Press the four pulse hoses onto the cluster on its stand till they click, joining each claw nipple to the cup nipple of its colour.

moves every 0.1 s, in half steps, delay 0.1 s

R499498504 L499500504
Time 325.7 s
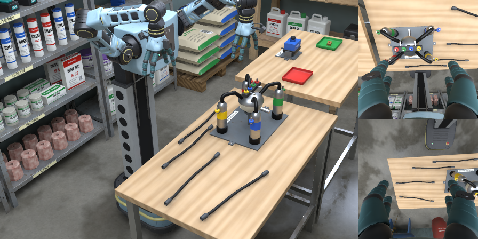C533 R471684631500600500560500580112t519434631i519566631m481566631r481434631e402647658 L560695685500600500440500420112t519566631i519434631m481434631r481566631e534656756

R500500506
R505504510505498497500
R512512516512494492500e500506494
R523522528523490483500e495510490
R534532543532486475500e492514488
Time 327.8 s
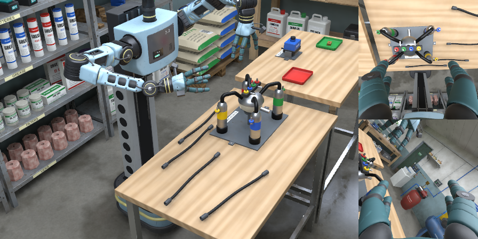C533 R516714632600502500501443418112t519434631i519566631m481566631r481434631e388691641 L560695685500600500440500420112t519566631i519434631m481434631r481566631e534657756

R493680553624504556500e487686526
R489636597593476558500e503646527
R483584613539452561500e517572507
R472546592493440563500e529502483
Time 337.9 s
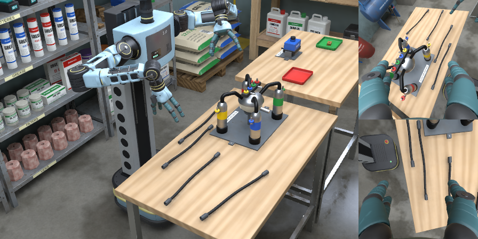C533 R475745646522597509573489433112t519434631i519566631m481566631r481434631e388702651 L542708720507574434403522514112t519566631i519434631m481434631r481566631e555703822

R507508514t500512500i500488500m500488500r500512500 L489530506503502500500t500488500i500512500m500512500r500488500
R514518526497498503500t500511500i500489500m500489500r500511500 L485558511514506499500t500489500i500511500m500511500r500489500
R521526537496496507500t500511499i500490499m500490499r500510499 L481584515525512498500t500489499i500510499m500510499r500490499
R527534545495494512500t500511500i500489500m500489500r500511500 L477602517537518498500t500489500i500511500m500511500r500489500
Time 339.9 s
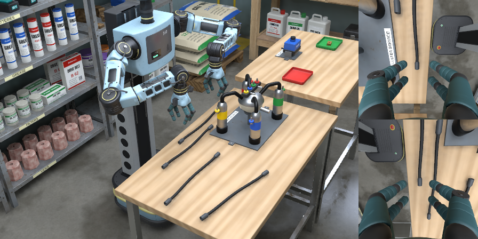C533 R489765667500600500582500443043t519470631i519529631m481530631r481471631e418728647 L531765727500600500418500557043t519530631i519470631m481470631r481530631e555716800

R500500503t500504500i500496500m500496500r500504500 L500502503t500495500i500505500m500505500r500495500
R501514501 L500516503
R503534503t500504500 L503534503t500495500
R507562504500498500500i500499500m500499500r500501500 L504564504500498500500t500496499i500505499m500505499r500495499
R509586505t500510498i500485496m500485496r500515496 L509586505t500486496i500520494m500519494r500480494
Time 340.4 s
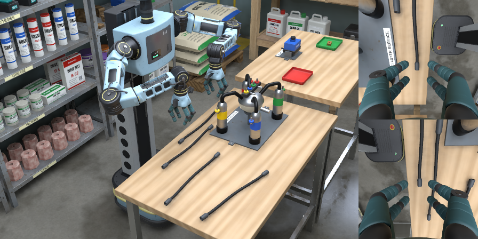C533 R490769667500600500582500443036t519474631i519526631m481526631r481474631e417729648 L531768727500600500418500557034t519525631i519475631m481475631r481525631e555718800

R510594504t500503500i500497500m500497500r500503500 L507598507t500494498i500508498m500508498r500492498e492536509
R507592504t500512497i500481495m500481495r500519495 L506592505t500502501i500498501m500498501r500502501e492532506
R503576503t500497501i500505502m500505502r500495502 L502576504i500491503r500509503e493526502
R500560503 L500560503e493522499
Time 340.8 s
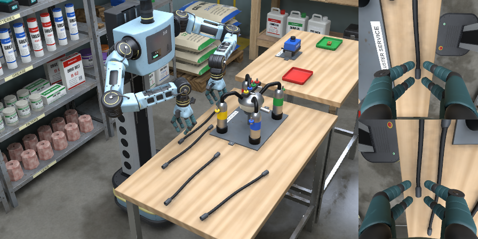C533 R491784668500600500583500444017t519482629i519515629m481515629r481485629e417734650 L533784728500600500417500556022t519520630i519482629m481482629r481518629e553723801

R499542501 L499544501
R499528501500500500500i500505501m500505501r500495501 L499528501
R499516501 L499516501
hold
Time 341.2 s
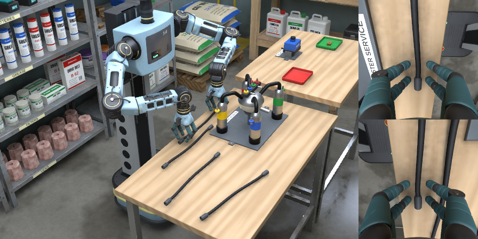C533 R491792668500600500583500444030t519477631i519523631m481523631r481477631e417736651 L533792728500600500417500556030t519523631i519477631m481477631r481523631e552726801

Li500499500
Lt500501500
Lr500501500
hold
R500502503 Lr500502501
R500500503i500501501m500501501r500499501 L500500503m500499501
Lt500501501i500499501
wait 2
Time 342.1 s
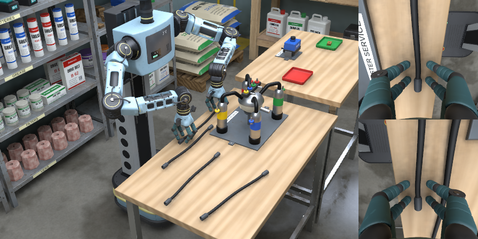C533 R491791668500600500582500443030t519477631i519523631m481523631r481477631e417736651 L533792728500600500417500556031t519523631i519477631m481477631r481523631e552726801

Rr500498500 Lt500501500m500498500
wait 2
Rt500504500i500495500m500495500r500505500 Lt500495500i500506500m500505500r500495500
hold
Rt500504501i500495500m500494500 Lt500495500r500494500
R497500503t500504501i500494500m500494500r500506500 Lt500494500i500506500m500505500r500494500
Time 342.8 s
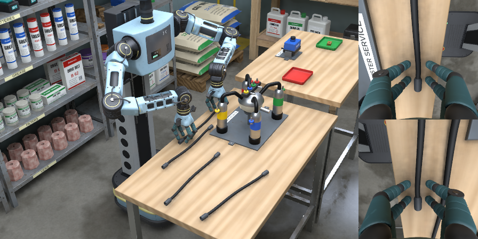C533 R492791668500600500582500443024t519480631i519520631m481520631r481479631e417736651 L533792728500600500417500556024t519520631i519480632m481480631r481521631e553726801

Rt500505500i500494500m500494500r500506500 Lt500495500i500506500m500505500r500494500
Rt500506500i500494500m500494500 Lt500494500i500506500m500505500r500494500
Rt500506500i500494500m500494500r500506500 Lt500494500i500506500m500505500r500494500
Rt500506500i500494500m500497500r500501500 Lt500494500i500506500m500506500r500494500
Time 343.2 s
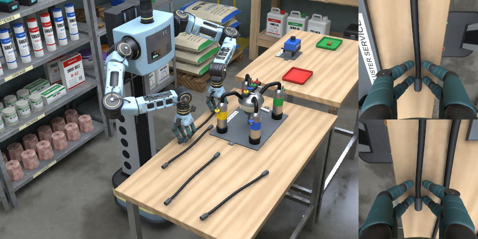C533 R491791668500600500583500444013t519485631i519514631m481515632r481484632e417736651 L533791728500600500417500556012t519514631i519485632m481484631r481516632e553726801

Rt500506500i500494500m500499500 Lt500494500i500506500m500501500r500499500
Rt500507499i500494499m500499499 Lt500493499i500507499r500499499
Rt500508499i500493499 Lt500492499i500508499
Rt500511495i500485493m500485494r500514494 Lt500488494i500517492m500517493r500483493
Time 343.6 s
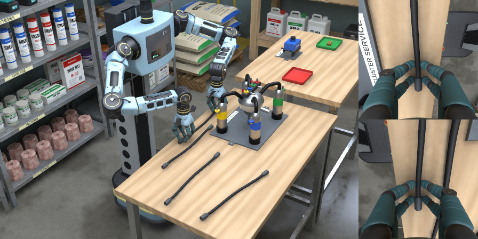C533 R491791668500600500583500444008t518488633i519513632m481515632r481484632e417736651 L533791728500600500417500556008t518511633i519486633m481484632r481515632e553725801

Rt500527483i500461473m500462476r500538476 L500504500t500472483i500540472m500540474r500460475
Rt500539468i500448448m500449452r500551452 Lt500460467i500552446m500552449r500449450
R499492501t500542463i500447438m500448442r500552443 L499494501t500458462i500553438m500553441r500448442
R498476506i500448439r500551444 L498478506t500458463r500449443
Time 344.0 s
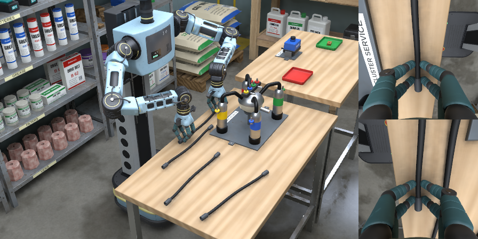C533 R491791668500600500582500443006t518489632i519511632m481513631r481488631e417736651 L533791728500600500417500556006t518510632i519488632m481487631r481512631e553726801

R502446510m500449443 L501446511i500553439
R508412518 L508412518t500461469i500551448m500550450r500451452
R519384527500504494500 L520388523496498502500t500465475i500548458m500547460r500455461
R526370537503508487500 L533378526489496504500t500469480i500543467m500542469r500459470
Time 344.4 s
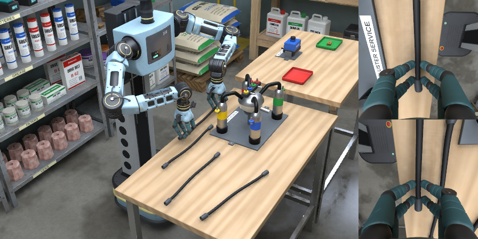C533 R492782669500600500582500443006t518489632i519511632m481513631r481488631e419734650 L533782729500600500417500556006t518510632i519488632m481487631r481512631e554721804

R534364543507516477500e531476490 L546378527478492507500t500468479i500544465m500544467r500458468e513450576
R539366550511522467500e525476490 L555384525467488511500t500465475i500548458m500547460r500454461
R543368554514528457500 L562392523458486511500t500462470i500551450m500550452r500452454
R547372558517532451500 L568398520453484514500t500459466i500552443m500552445r500450447
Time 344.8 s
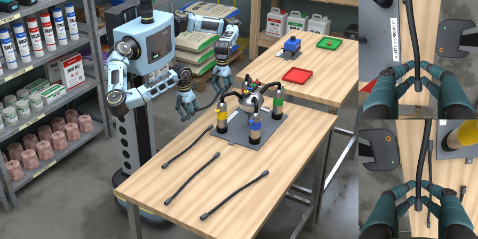C533 R499757677518598504574489434006t518489632i519511632m481513631r481488631e424730648 L543760734496598483414505551006t518510632i519488632m481487631r481512631e555713819

R555376559519534448500 L573402517450484514500t500458463i500553439m500552441r500449443
R560378559518534446500 L577406512448482513500
R567382560519534445500 L581410511447482515500
R574388558518536444500 L586414509446482513500
